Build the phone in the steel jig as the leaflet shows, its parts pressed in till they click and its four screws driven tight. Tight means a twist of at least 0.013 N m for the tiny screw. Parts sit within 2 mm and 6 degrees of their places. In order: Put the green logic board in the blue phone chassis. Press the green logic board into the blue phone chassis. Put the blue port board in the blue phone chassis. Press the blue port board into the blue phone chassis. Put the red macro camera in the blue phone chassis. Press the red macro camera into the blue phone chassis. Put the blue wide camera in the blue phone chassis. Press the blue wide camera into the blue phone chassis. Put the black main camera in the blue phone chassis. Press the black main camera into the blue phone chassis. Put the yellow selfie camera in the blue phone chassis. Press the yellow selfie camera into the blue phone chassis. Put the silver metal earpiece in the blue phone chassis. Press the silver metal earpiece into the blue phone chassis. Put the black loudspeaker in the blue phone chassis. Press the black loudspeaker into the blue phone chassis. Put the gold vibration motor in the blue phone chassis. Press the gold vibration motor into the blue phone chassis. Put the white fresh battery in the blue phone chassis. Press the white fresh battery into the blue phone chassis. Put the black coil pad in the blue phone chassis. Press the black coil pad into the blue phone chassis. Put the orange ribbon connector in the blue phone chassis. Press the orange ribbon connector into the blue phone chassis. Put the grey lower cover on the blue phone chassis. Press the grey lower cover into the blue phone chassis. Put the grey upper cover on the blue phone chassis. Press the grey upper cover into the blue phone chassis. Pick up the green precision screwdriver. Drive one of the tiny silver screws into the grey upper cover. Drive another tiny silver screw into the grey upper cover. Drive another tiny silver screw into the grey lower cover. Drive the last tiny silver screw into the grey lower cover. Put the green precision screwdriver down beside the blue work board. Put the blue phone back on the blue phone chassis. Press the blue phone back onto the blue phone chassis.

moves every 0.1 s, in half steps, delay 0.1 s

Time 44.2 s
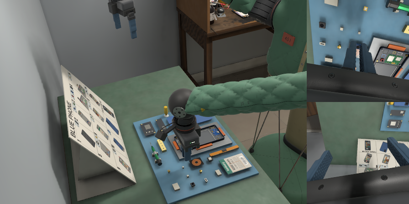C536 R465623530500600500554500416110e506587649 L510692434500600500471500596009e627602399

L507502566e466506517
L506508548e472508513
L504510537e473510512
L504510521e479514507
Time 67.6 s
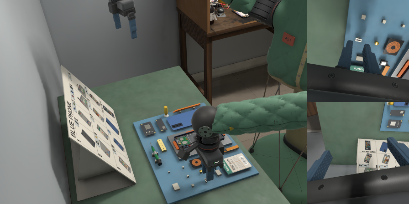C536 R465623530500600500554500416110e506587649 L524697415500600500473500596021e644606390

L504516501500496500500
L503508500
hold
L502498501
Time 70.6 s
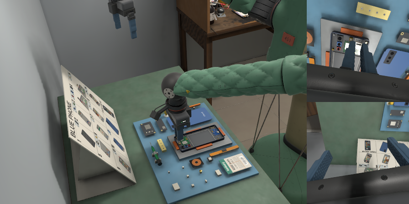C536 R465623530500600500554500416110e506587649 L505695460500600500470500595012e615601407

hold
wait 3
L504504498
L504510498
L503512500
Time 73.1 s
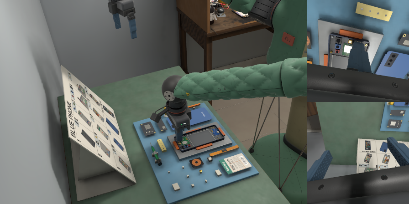C536 R465623530500600500554500416110e506587649 L505698460500600500470500595000e614602407

L503502500
L503508500e485512506
L503512500
L503512500
L503514500
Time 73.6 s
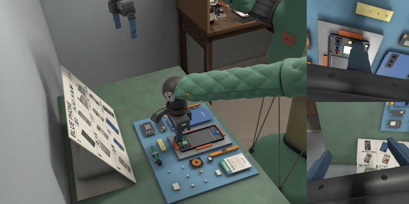C536 R465623530500600500554500416110e506587649 L505699460500600500470500595000e614602407

hold
hold
L503502500
L504490498
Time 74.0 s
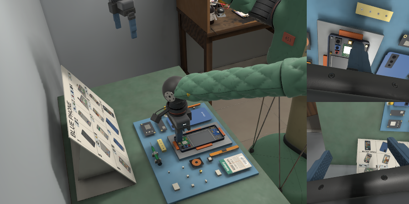C536 R465623530500600500554500416110e506587649 L505699460499600500470500595000e614602407

L509472492
L517458485500498500510
L532460472499496502509e525488487
L546470457500496500515e540490478
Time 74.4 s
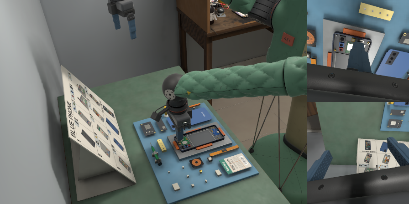C536 R465624530500600500554500416110e506587649 L506695458500600500470500595000e617601406

L560484443500496500500e554502466
L565494434500496500511e560510463
L563500435500494500500e557512466
L554502448500494500500e544514473
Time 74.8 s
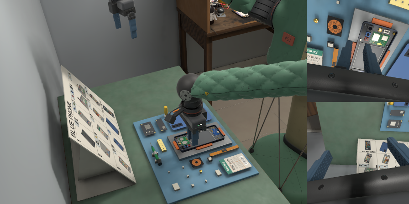C536 R465623530500600500554500416110e506587649 L518691446499600500467500594023e631598399

L542508459500496500500e532516479
L532512469501496498500
L519512482
L509512492500498500503
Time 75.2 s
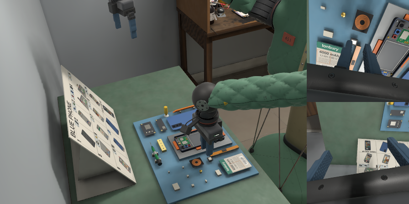C536 R465623530500600500554500416110e506587649 L527693437500600500463500593023e641599394

hold
hold
hold
hold
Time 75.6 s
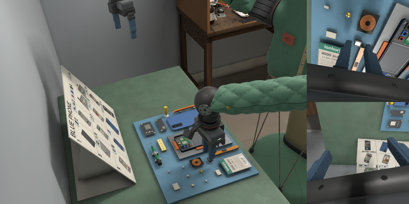C536 R465623530500600500554500416110e506587649 L528695436500600500462500593026e642600393

hold
hold
L502506501500504500500
L502516501500510500500
L502520501500512500500
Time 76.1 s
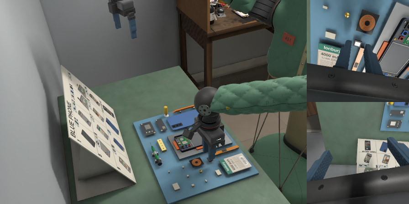C536 R465623530500600500554500416110e506587649 L528696436500600500464500593026e641601393

L502520501500510500500
L502514501500506500500
L503510500
hold
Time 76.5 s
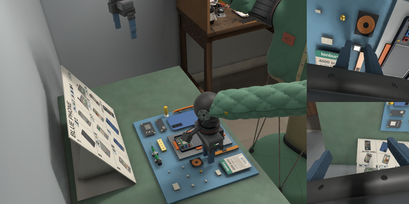C536 R465623530500600500554500416110e506587649 L528700436500600500470500596026e640604392

L503500500
L503498500500500500474
hold
hold
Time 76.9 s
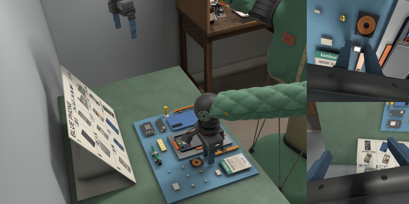C536 R465623530500600500554500416110e506587649 L528701436500600500470500596018e640604392

hold
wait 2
L502484501e488498506
L503472502e492490507
L510462513
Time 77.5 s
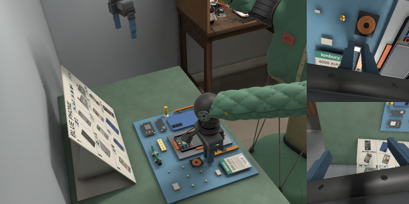C536 R465623530500600500554500416110e506587649 L528700436500600500470500596016e640603393

L516460528
L527468549
L535480566e490486510
L538492571e487488510
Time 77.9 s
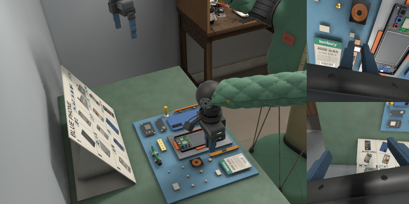C536 R465623530500600500554500416110e506587649 L531693442500600500470500596016e642599393

L537498570e485492509
L531504557
L525510543
L516514525
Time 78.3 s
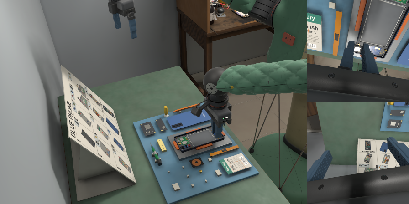C536 R465623530500600500554500416110e506587649 L538692457500600500470500596016e641595395

L508512509
hold
hold
hold
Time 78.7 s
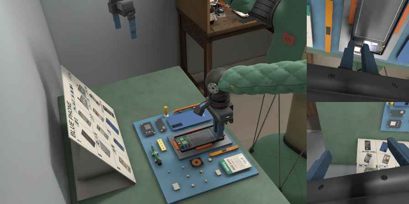C536 R465623530500600500554500416110e506587649 L540695460500600500470500596016e640596395

L503504500
L503510500
L503510500
L503506500
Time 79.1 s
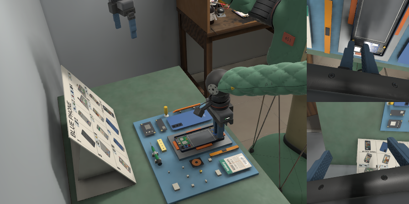C536 R465623530500600500554500416110e506587649 L540697460500600500470500596016e640597395

L503502500
L503500500499500502510
L503500500499500502505
L503498500
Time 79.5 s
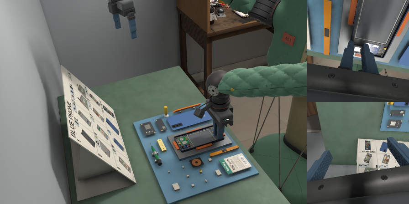C536 R465623530500600500554500416110e506587649 L540698460500600499470500596016e639597395

hold
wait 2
L506496502
L509496502500500500479
L507496501
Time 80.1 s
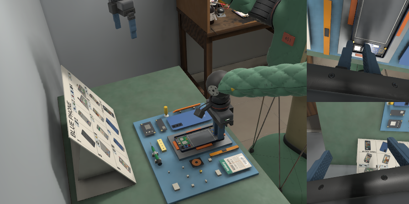C536 R465623530500600500554500416110e506587649 L540698460500600499470500596021e639597395

hold
hold
hold
L503504500
L503510500e486510502
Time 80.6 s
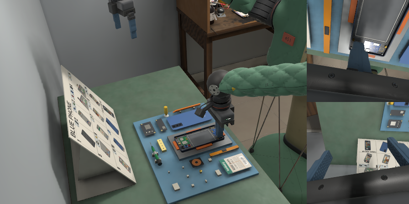C536 R465623530500600500554500416110e506587649 L541698460500600499470500596000e640597395

L503512500e486510502
L503512500e484514500
L503514500e486516499
Le488514499
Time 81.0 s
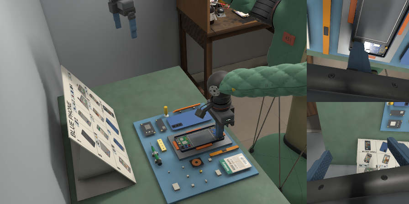C536 R465623530500600500554500416110e506587649 L541699460499600499470501596000e639597395

hold
hold
L503502500
L501492498
L498474493
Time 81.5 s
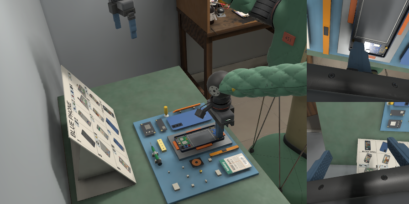C536 R465623530500600500554500416110e506587649 L541699460500600499470501596000e639597395

L494458482502500501510
L486462466502500501506e504498498
L475474450500500500509e496504499
L463484433e490516497
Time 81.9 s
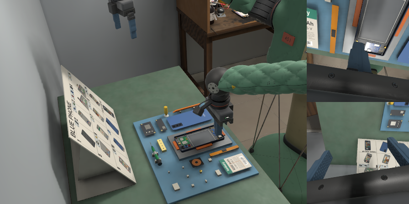C536 R465623530500600500554500416110e506587649 L539693456500600500471500596004e642596395

L456494420500500500508e488524496
L453498415e482528496
L456498420499500502505e478526498
L463500430e477524500
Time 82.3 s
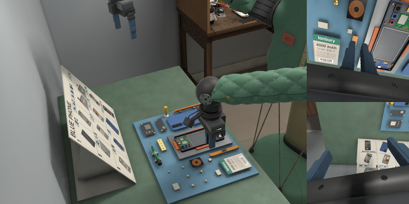C536 R465624530500600500554500416110e506587649 L529691440500600500471500596012e642599394

L470504441e477524500
L476510456e473524502
L483514469
L494514482
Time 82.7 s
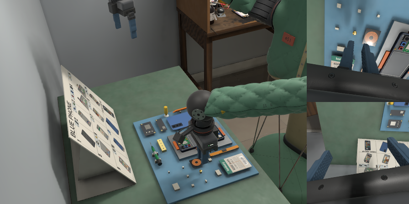C536 R465623530500600500554500416110e506587649 L521692427500600500471500596017e639602393

L499510494
hold
hold
hold
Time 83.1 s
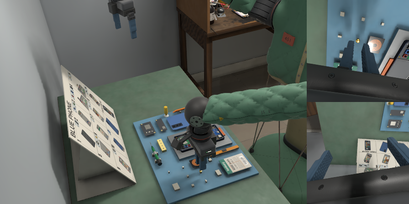C536 R465623530500600500554500416110e506587649 L520695424500600500471500596017e639604393

L501506498
L501516498
L501520498
L503520500
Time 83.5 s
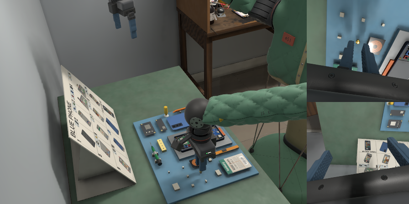C536 R465623530500600500554500416110e506587649 L520697424500600500471500596017e638605393

L503514500
L502508501
L502502501
L503500500
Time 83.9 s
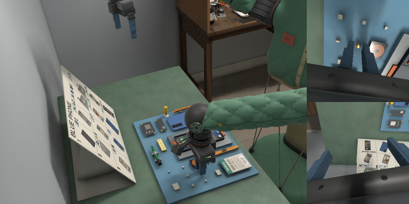C536 R465623530500600500554500416110e506587649 L520701424500600500471500596017e637607393

L503498500500500500483
hold
hold
hold
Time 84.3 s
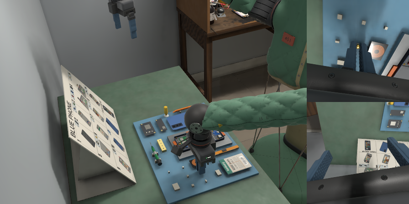C536 R465623530500600500554500416110e506587649 L520701424500600500471500596007e637607393

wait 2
L503488500e485500506
L504476501
L505466509
L510464520
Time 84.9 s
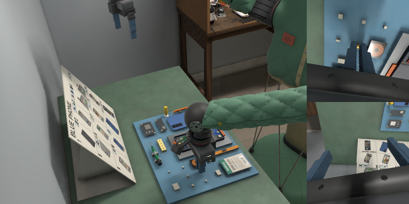C536 R465623530500600500554500416110e506587649 L520699424500600500471500596007e638605393

L516468538
L522476553e487488510
L527482569e485484513
L531490583e483488512
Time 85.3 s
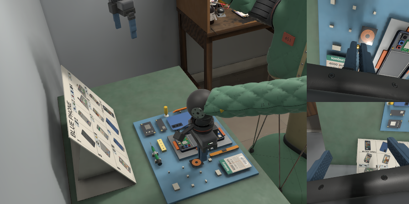C536 R465623530500600500554500416110e506587649 L523693432500600500471500596007e639601394

L533496587e477492513
L535496588e476492514
L534498590e473492515
L531498583e472492516
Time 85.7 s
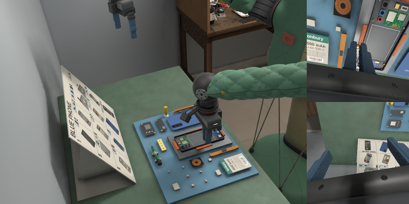C536 R465623530500600500554500416110e506587649 L530692451500600499471501596007e637596397

L527500572
L526504561
L520506549
L516510535
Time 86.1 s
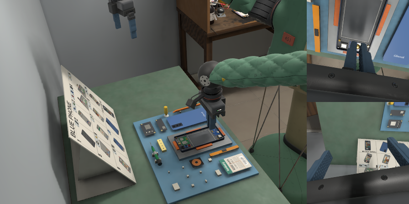C536 R465623530500600500554500416110e506587649 L535693467500600499471501596007e633593400

L511510519
L505510507
hold
L503500500
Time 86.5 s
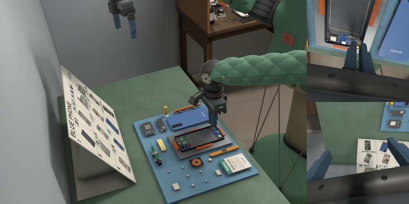C536 R465623530500600500554500416110e506587649 L537695473500600500471500596007e631594401

hold
hold
hold
L503502500
L504508501
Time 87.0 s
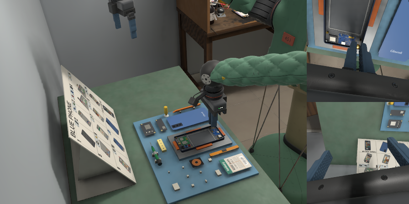C536 R465623530500600500554500416110e506587649 L537696473500600500471500596007e631594401

L504510501
L503508500e488508503
hold
L503498500500500500510
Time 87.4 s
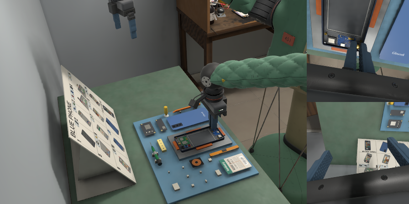C536 R465623530500600500554500416110e506587649 L537698473500600500471500596007e630595401

L503498500500500500505
hold
hold
hold
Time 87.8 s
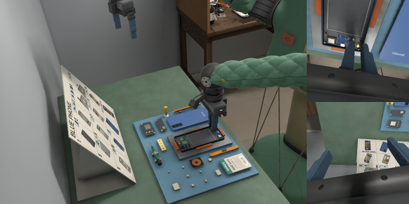C536 R465623530500600500554500416110e506587649 L537698473500600500471500596012e630595401

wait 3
L506498492
L507498485500500500488
L506496489
L504496495
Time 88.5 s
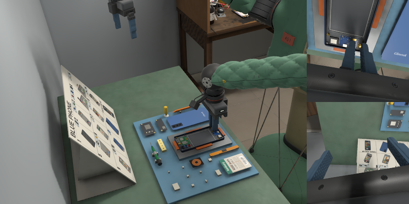C536 R465623530500600500554500416110e506587649 L538698471500600500471500596012e631595400

hold
L503500500
L503504500
L503510500
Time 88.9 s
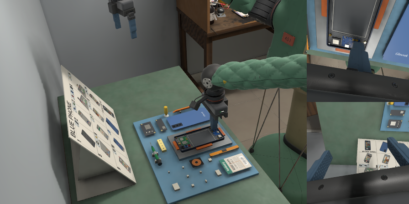C536 R465623530500600500554500416110e506587649 L538698471500600500471500596000e631595400

L503512500
L503514500
hold
L503512500
